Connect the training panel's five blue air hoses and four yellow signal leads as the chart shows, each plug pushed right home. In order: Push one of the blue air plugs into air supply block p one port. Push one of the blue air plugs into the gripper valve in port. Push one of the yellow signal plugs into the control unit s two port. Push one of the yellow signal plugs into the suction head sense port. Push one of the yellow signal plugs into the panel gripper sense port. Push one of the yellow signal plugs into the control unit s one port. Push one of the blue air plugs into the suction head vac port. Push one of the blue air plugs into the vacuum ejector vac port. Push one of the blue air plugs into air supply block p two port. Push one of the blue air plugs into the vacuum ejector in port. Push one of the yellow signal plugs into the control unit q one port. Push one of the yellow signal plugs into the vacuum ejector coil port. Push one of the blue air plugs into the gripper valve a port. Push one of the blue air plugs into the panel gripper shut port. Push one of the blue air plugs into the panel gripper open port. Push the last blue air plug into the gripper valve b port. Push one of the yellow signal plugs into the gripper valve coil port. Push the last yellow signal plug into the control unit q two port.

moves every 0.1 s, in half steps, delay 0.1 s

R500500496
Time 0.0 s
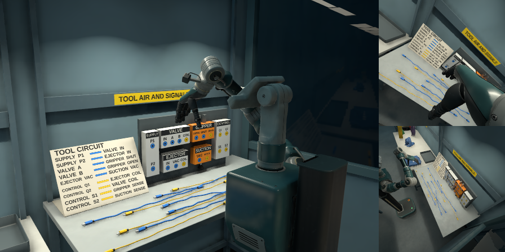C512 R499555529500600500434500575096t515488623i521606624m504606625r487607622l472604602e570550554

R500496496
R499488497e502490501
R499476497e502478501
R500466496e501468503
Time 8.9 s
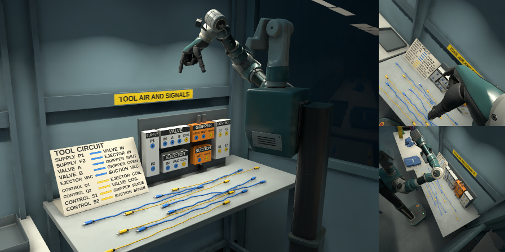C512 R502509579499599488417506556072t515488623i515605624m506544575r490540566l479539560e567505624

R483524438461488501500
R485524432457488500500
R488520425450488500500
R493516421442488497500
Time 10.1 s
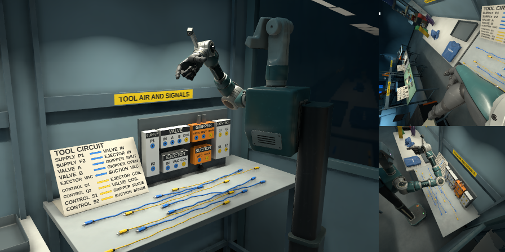C512 R502504536518507402419557489072t515488623i515605624m506544575r490540566l479539560e556545626

R499426531392490453500
R482432556388488448500e508610469
R466448576389486443500
R450472594391486440500
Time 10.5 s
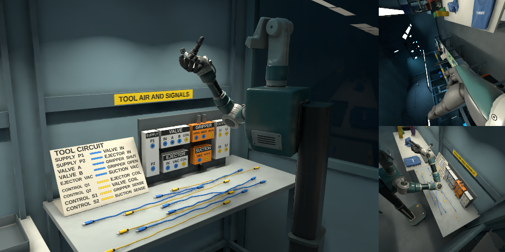C512 R501485544512432428441553440072t515488623i515605624m506544575r490540566l479539560e557568621

R436498604391484437500
R425530609392482435500
R418562606393480437500
R412596600393480437500
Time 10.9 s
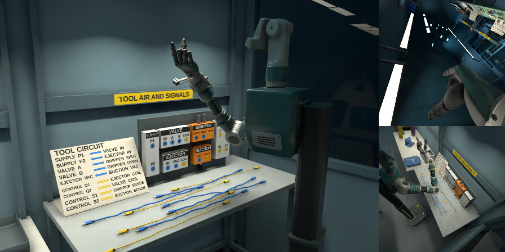C512 R487483569475403498466511406072t515488623i515605624m506544575r490540566l479539560e559587612

R412628590394480435500
R419658576396480433500
R428684558393480434500
R440704540390482434500
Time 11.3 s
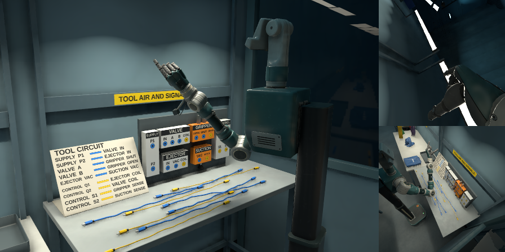C512 R466510591432448552471453416072t515488623i515605624m506544575r490540566l479539560e565602599

R453720520387484435500e532546444
R471724505385488438500e535534458
R488708497392496445500e531526468
R503680492403504455500e524518478
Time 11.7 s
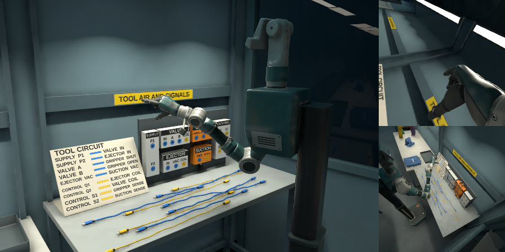C512 R456560597420532551448421467072t515488623i515605624m506544575r490540566l479539560e572612587

R511654491413512461500e520512487
R516632494421518467500e517508492
R519616496429522472500e515506496
R523604498437526475500e513504499
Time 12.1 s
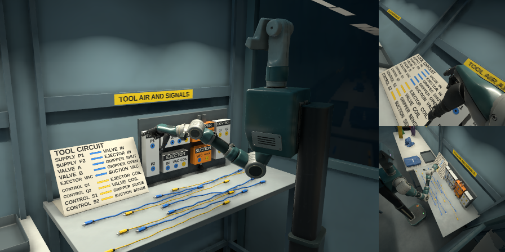C512 R458596595439577517426436522072t515488623i515605624m506544575r490540566l479539560e577616583

R524590499445528478500e512502501
R525580502451528480500e511502502
R525572502457528481500e508502503
R525564502462526482500e508502503
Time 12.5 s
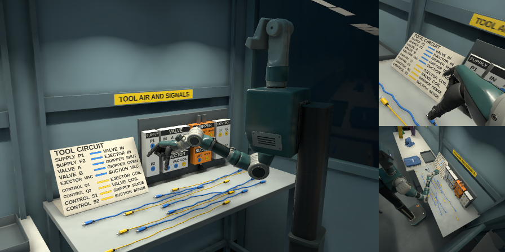C512 R464617595454588492426467558072t515488623i515605624m506544575r490540566l479539560e580617583

R523556501467526485500e506500502
R521548502473524487500e506500502
R521542502476522489500e505500503
R519534500481520490500e505500503
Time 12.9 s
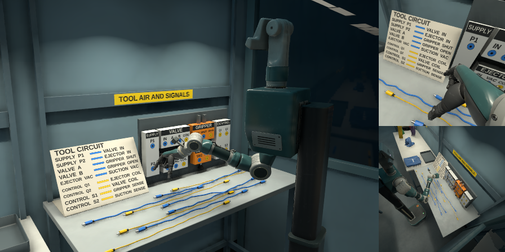C512 R469630595461589477437492577072t515488623i515605624m506544575r490540566l479539560e582617583

R514528500486516493500e503500502
R512520501490512493500e502500501
R508514498492508494500e502500501
R505506496
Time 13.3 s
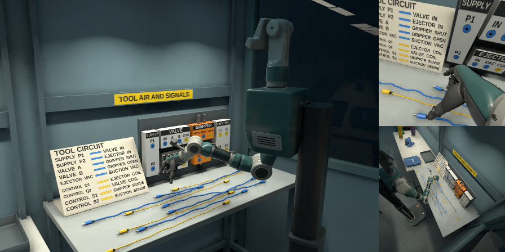C512 R472636596463588471447505585072t515488623i515605624m506544575r490540566l479539560e583618583

R502502497498502499500
hold
hold
hold
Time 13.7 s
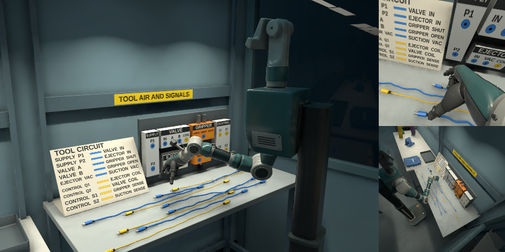C512 R473637596463588470449508586072t515488623i515605624m506544575r490540566l479539560e583618583

hold
R501498496
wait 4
R495510504t500502501i500492502
R487524513t500507502i500487502
R480538523t500512501i500484497
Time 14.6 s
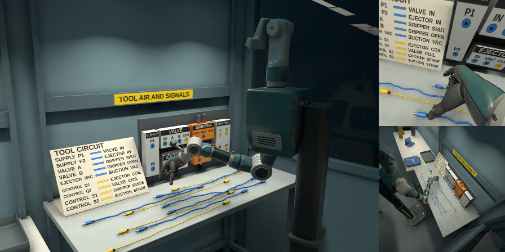C512 R472639596463588470449508585068t515489623i515600625m506544575r490540566l479539560e583618583

R474548528t500512500i500488493e487488523
R477554528502498501500t500509499i500490486e490484534
R483558522t500506497i501489486e491488521
R491552511t500507492i501490491e494496501
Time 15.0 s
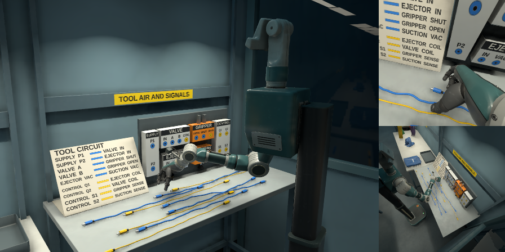C512 R467650603464588469448508585044t515503624i515581614m506544575r490540566l479539560e581615587

R496542502t501511483i502490496e496502495
R499524497t501509485i501494499
Rt501510491i501495500
Rt501510497i500497500
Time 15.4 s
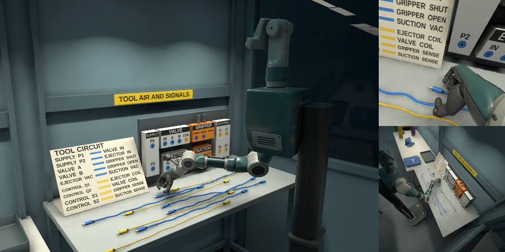C512 R466657604463588470448508585026t516516608i517570608m506544575r490540566l479539560e580615587

Rt499503499i500497499
Rt500506498i501491496m500500497r500501498l500501498
Rt500501500i500499500m500500499r500501500l500501500
Rt501503500i500502501m500500501
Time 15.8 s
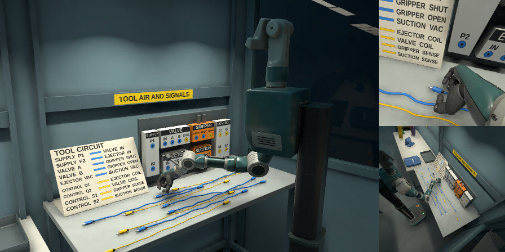C512 R466657604463588470448508585014t516524606i518563606m506543573r490540565l479539559e580615587

Rt500500501r500500501l500500501
Rt500502500
hold
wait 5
R495512497
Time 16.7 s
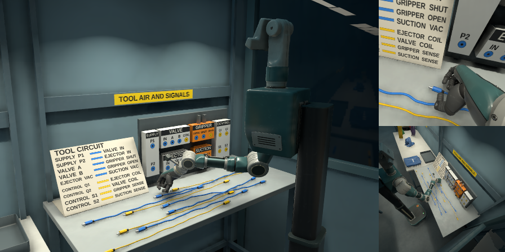C512 R466657604463588470448508585014t517527606i518567607m506543574r490540566l479540560e580615587

R489524495500498500500
R487526494
R491524496
R498522496
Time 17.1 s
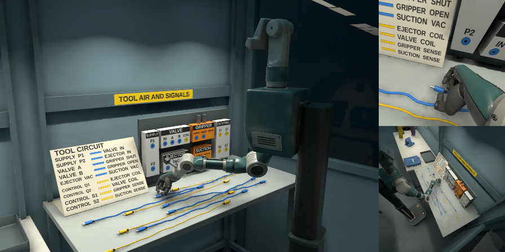C512 R464661603464588469447508585014t517527606i518567607m506543574r490540566l479540560e578615586

R501520496
R501516498
R501512498
R501510498i499501501
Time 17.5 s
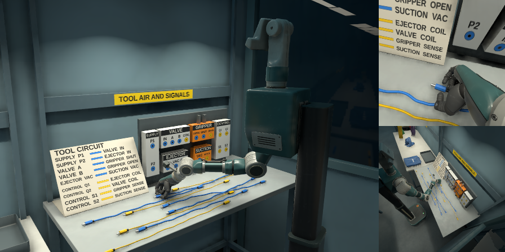C512 R464665603463588469447508585013t517527606i518566607m506543574r490540566l479540560e577615585

R502510497i499502502
hold
hold
R502506497499500497500t501505500i500497502
R502502497
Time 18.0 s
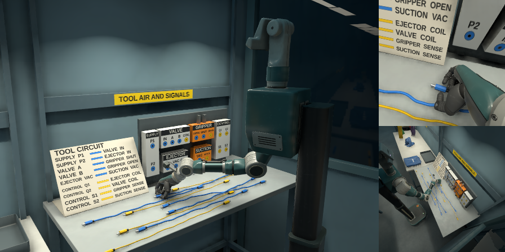C512 R463666603463588470447507585013t517526606i518566606m506543574r490540566l479540560e577615584

R502500497i500496501
Rt500503500i500496500
Ri500495500
Rt500502500
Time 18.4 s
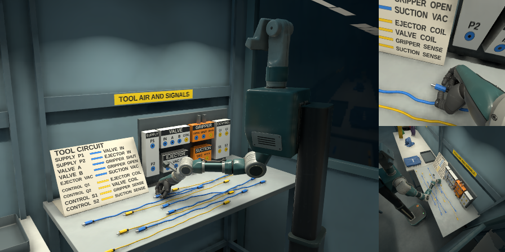C512 R463665603464588469447508585006t518531606i518562607m506543574r490540566l479540560e577615585

Rt500502500i500496501
Rt500502499i500497499
R502496497t501510494i502489494m500500497r500500497l500500498
R502478497t502518489i504483489
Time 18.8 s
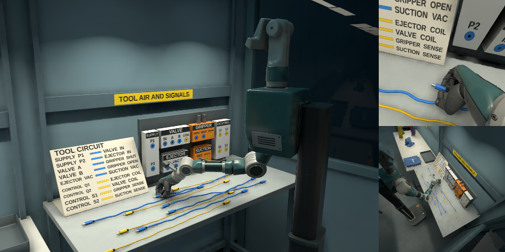C512 R464665603464588469447508585003t517533607i518559608m506543574r490540566l479540560e577615585

R501452498500504500500t502515492i503485491m500500497r500500497l501500497e503490524
R502428501497516501500t501510496i502490495m500500497r500500497e503488528
R506416506493532503500t501508497i502491496m500500497r500500497l501501498e498494511
R508422506491546503500t502510495i502489494m500500497r500500497l500500498e492496502
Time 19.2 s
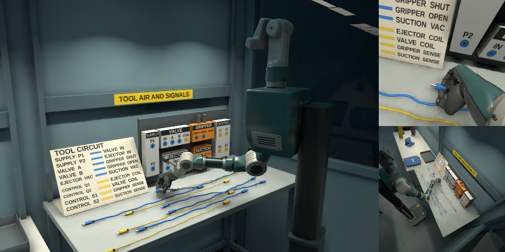C512 R464656604462588471452508587001t517535605i519558608m506543570r490540563l479540557e578614588

R509432504491554503500t502512493i502487492m500500497r500500497l500500498e482492505
R508436506489558502500t502514492i502485491m500500497l500500498e475484517
R508436506488558504500t502516491i501484489m500500497r500501497l500501498e467480517
R508438506489558502500t503518490i502482488m500500497l500501498e461478515
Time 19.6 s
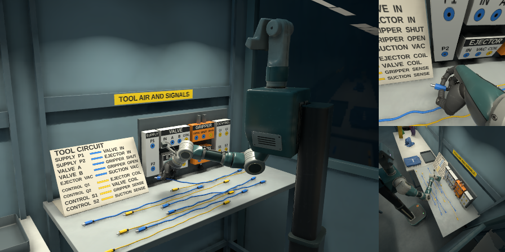C512 R466641606451585480487515598001t517535606i520558608m506543566r491540559l479540554e575613590

R508438506489558502500t503519489m500501498l500501498e452482500
R507436504489558502500r499501499e446486484
R507438504489560502500i504482488m500501499l500501499e441486473
R507438504489560502500
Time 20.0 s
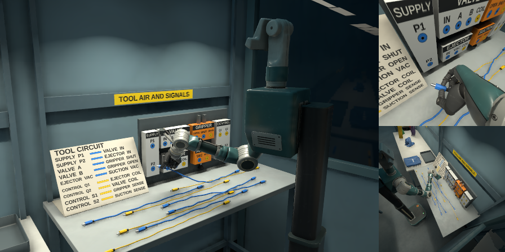C512 R467628608443582496527523593001t517535606i518558608m506544563r490541557l478541552e566609589

R506438506489558502500r500501499
R499442516489556502500
R487452527492550502500e435452500
R472470542494534501500e447446522
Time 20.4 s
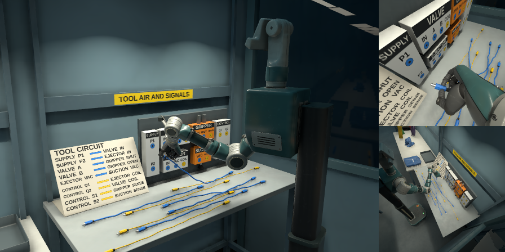C512 R468615611443581514562531572001t517535606i518558608m506545563r490542556l478542551e553605584

R464486551497520501500t503515492i503485491r500501499e457450525
R471498541t502510495i502489494m500501499l500500499
R481500521
R490498508500500500500t502509495i502490494
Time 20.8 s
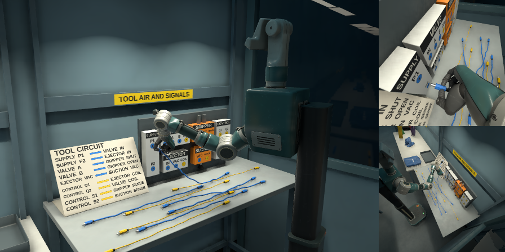C512 R462612622446582521574534558001t517535606i518558608m506545562r490543555l478542551e544595587

R496498502t502508496i502491495e496488509
Re499492512
Rm500499501
hold
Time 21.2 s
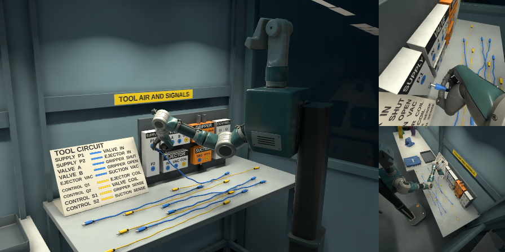C512 R460612623446582521574534558002t517534606i519558608m506546562r490543555l478542550e543593589

R499498497
hold
hold
hold
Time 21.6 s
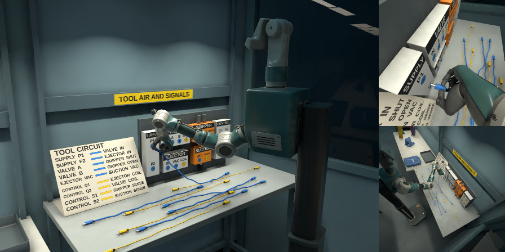C512 R460612623446582521574534558002t517534606i519558608m506545563r490543555l478542550e543593589

hold
hold
hold
hold
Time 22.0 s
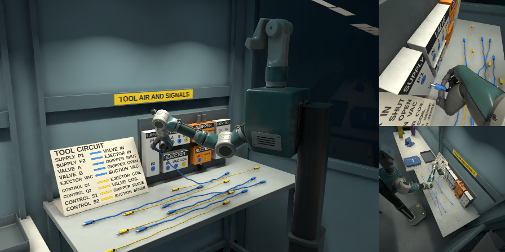C512 R460612623446582521574534558002t517534606i519558608m506545563r490543555l478542550e543593589

hold
hold
hold
hold
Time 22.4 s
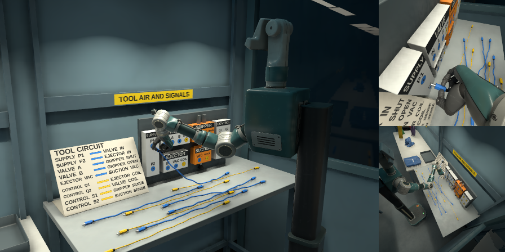C512 R460612623446582521574534558002t517534606i519558608m506545563r490543555l478542550e543593589

hold
hold
hold
hold
R498498503500504500500
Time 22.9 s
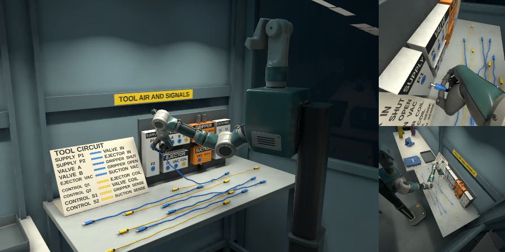C512 R460612623446582521574534558002t518534606i519558608m506545563r490543555l478542550e543593589

R492498512498506499500
R488498514498506499500
R489498512498506499500e484476509
R492496509e488476514
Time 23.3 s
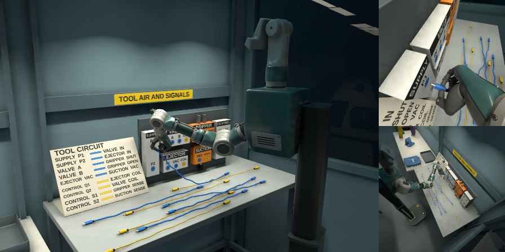C512 R458612626448582522577534555002t518534606i519558608m506545563r490543555l478542550e541591589

R494496508500502500500e493480514
R496496507
R498498503
R499494502
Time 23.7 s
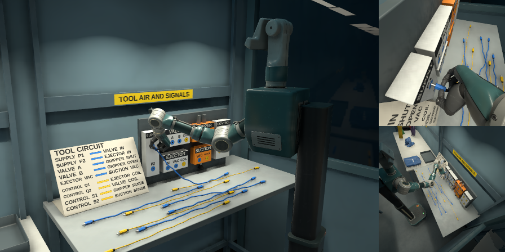C512 R457611628448582523577534553002t517534606i519558608m506545563r490543555l478542550e540587592

R500490500
R501490503t502509496i502490494r500500501l501500501
R501490503t502511494i502488492
Rt502513493i502486491
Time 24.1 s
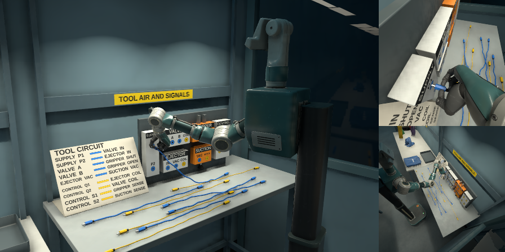C512 R457610629448583523577534553002t517534606i519558608m506545563r490543556l478542551e540587592

Rt503515492i503484490
Rt503517490i504483488
Rt503519489i504481486
hold
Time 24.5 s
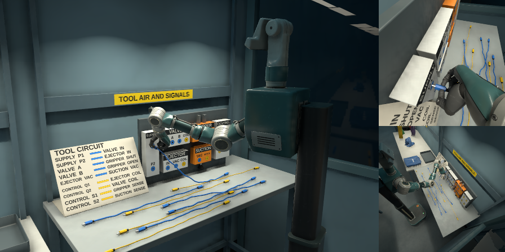C512 R457610629448582523577534554002t517535606i518558608m506545563r490543556l478542551e540586592

R499496502
R496494507
R491492513
R487494516
R486494517
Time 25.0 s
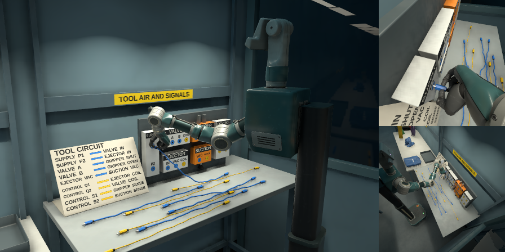C512 R456610630448583522577534554001t516535606i518558608m506545563r490543556l478542551e539585592

R488494514
hold
R494496508502500501500
hold
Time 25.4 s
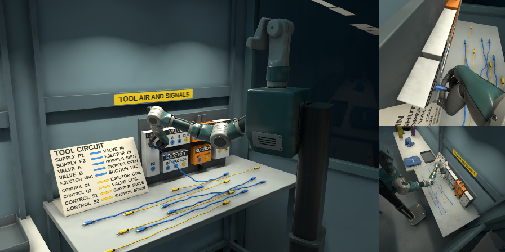C512 R455609631449583522578534553001t515535605i518558608m506545563r490543556l478542551e537583592

hold
R502498497
R509498489
R511500488
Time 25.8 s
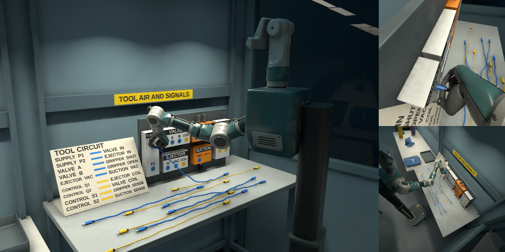C512 R455609631448582523578534553001t515535605i518558609m506545563r490543556l478542551e538584592

Rt505515493i504484489r499500499
Rt504515492
Rt504517490i504483487
Rt503514492i503486490
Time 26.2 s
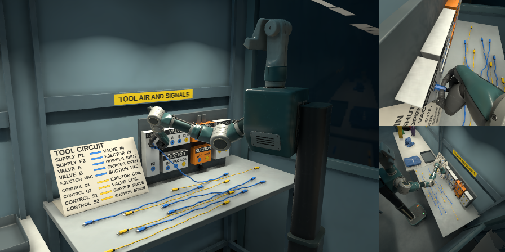C512 R455609631448582523577534554001t517535606i518558608m506545563r490543556l478542551e539585592

R504498493t501505498i501495497
Rt499500500i499500500
R503498495t499499500i499501500
R503496495t500498500i500502500
R510484485t500497501i500503500
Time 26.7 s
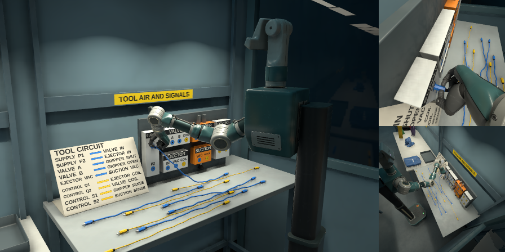C512 R456609631448582523577534554003t517534606i518559609m506545563r489543556l478542551e539585592

R519468474t499494500i499507500m500500502r500499502l500499501
R525472473501496498500t500493501i499508499m500499506l500500503
R519478474501492498500t500496500r500499505l500499504e508518488
R517482475503490499500i500502499m500500506l501497504e489540426
